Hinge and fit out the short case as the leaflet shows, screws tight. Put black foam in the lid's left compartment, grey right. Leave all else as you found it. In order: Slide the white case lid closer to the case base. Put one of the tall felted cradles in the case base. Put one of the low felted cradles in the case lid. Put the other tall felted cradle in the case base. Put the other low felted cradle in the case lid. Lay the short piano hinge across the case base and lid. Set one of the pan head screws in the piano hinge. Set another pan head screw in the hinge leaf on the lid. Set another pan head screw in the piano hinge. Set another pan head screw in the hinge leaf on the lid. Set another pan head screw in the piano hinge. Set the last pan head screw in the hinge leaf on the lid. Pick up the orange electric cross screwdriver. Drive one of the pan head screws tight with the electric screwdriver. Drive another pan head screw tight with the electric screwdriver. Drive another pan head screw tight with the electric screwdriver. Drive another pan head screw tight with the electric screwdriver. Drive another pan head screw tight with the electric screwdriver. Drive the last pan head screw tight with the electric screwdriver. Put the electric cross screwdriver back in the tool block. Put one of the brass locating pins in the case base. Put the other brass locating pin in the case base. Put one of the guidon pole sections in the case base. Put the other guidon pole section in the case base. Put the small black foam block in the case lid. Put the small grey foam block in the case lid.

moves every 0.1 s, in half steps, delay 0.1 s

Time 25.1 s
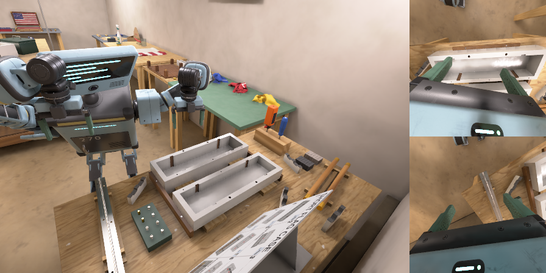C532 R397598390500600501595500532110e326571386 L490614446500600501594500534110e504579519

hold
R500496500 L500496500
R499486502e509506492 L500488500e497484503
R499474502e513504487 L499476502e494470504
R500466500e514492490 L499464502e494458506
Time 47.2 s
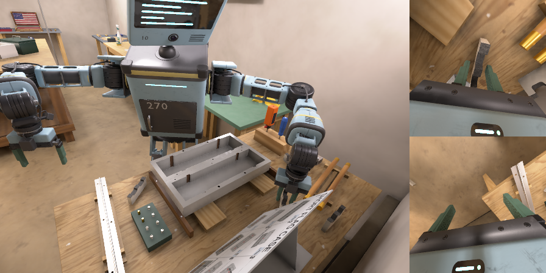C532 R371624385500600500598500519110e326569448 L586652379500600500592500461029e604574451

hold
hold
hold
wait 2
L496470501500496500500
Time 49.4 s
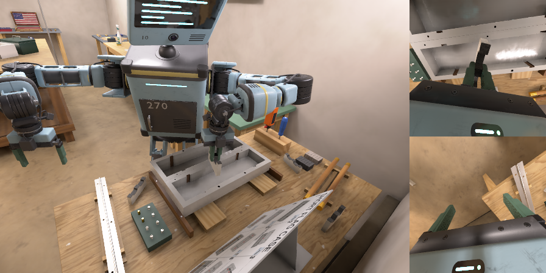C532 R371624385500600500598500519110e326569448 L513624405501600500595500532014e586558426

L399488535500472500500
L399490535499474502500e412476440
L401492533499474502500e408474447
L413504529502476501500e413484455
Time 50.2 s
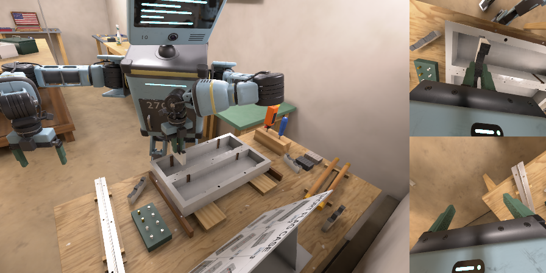C532 R370624385500600500598500519110e326569448 L481628416500600500581500559014e556554408

L500510500
hold
hold
hold
L500508500
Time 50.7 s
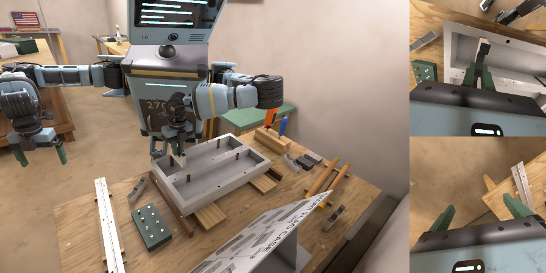C532 R370624385500600500598500519110e326569448 L481630416500600500581500559014e556555407

L497516501
L497518501
L498516499
L500512500
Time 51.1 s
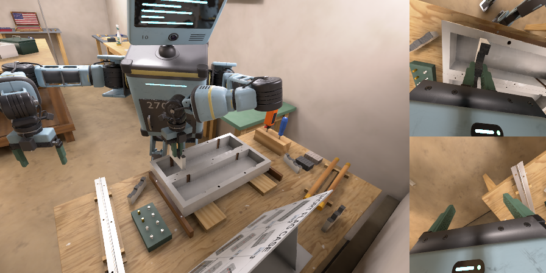C532 R370624385500600500598500519110e326569448 L480633416500600500581500559014e555557407

L500508500
hold
hold
hold
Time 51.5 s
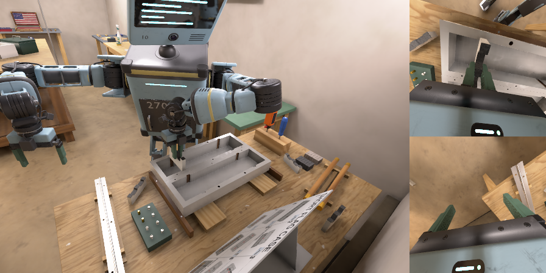C532 R371624385500600500598500519110e326569448 L480634416500600500581500559014e555558406

L500516500
L500534500
L500544500
L498544499e492522493
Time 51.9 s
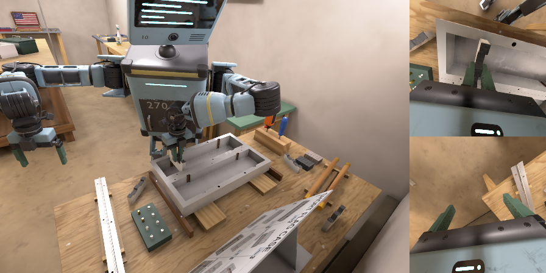C532 R371624385500600500598500519110e326569448 L480640416500600500581500559014e554562406

L500544500e494520494
L500538500
L500526500
L500516500
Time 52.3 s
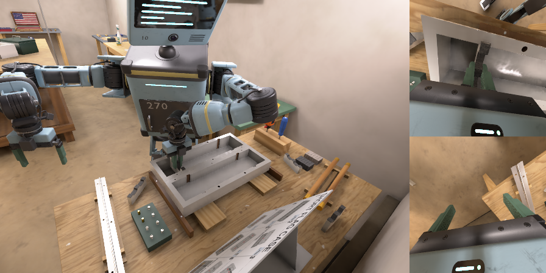C532 R371624385500600500598500519110e326569448 L480648416500600500581500559014e552566404

hold
hold
hold
L500500500500500500500
hold
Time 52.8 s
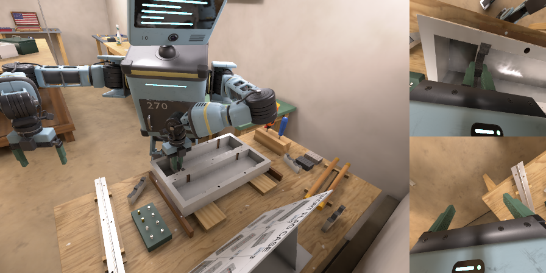C532 R371624385500600500598500519110e326569448 L480649416500600499581500559014e552566404

hold
hold
L500500500500500500514
hold
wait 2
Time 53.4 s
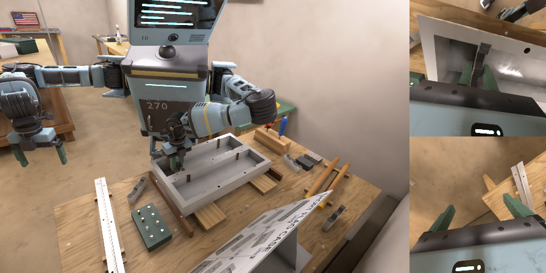C532 R371624385500600500598500519110e326569448 L480649416500600499581500559028e552566404

hold
hold
L500476500502500501500
L498454499
L495444496500506500500
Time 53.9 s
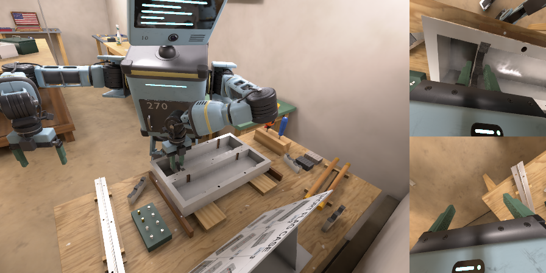C532 R371624385500600500598500519110e326569448 L480644416500600500581500559028e553564405

L490446493500514500503
L474458477500524500500
L459474464500532500504
L451488457500534500500e457496488
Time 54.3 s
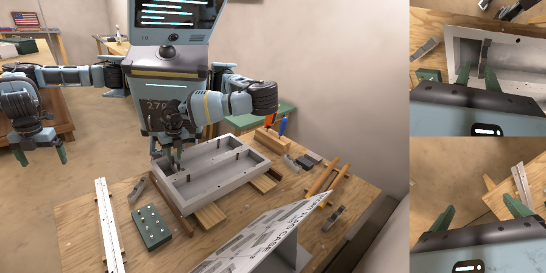C532 R371624385500600500598500519110e326569448 L475635411500600500590500545033e550559405

L447496456500536500500e449498488
L447500456500536500500
L447500456500536500505
L448500454499536502500
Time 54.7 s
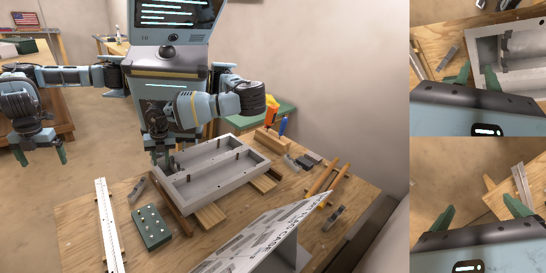C532 R371624385500600500598500519110e326569448 L463634402500600500598500519038e538560402

L448502454499536502500
L450504454500536500500
L449508456500536500500
L451518461499534502500
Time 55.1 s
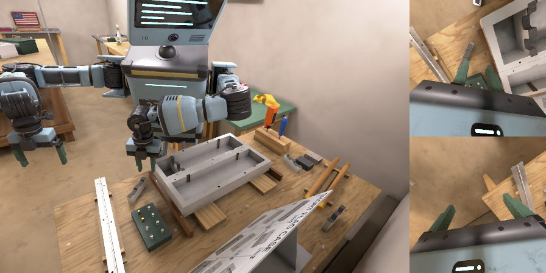C532 R371624385500600500598500519110e326569448 L452635392500600501600500491038e527565401

L460528466497530501503
L478536478498520499500e468518500
L492536491498510499500
L500524500
